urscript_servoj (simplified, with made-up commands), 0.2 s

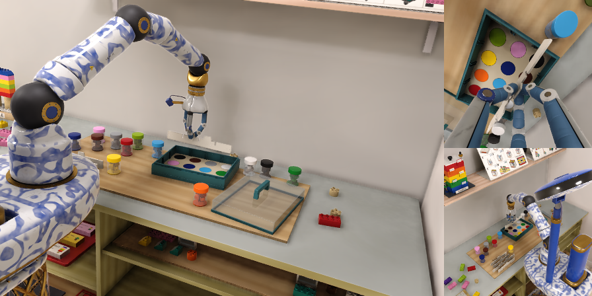R joints 14 51 -1 69 3 61 -20, 620 -139 135, -1 3 -100, 100 7 -1, 0, tips 0 -8 147, 6 5 145, -5 5 146. Torso joints 577. Base. Camera -629 -697 625, 88 31 -36, 36 -93 10
servoj([0.2394, 0.8928, -0.0224, 1.2121, 0.0446, 1.0575, -0.3503])
rq_move(255)
set_thumb([0.000, -0.008, 0.147])
set_index([0.006, 0.005, 0.145])
set_middle([-0.005, 0.005, 0.146])
set_torso([0.577])
set_base([0.000, 0.000, 0.0000])

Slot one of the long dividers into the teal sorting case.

servoj([0.2506, 0.9320, -0.0219, 1.1998, 0.0440, 1.0219, -0.3633])
rq_move(215)
set_thumb([0.000, 0.015, 0.131])
set_index([-0.018, -0.011, 0.126])
set_middle([0.019, -0.011, 0.125])
set_base([0.000, 0.000, -0.0001])
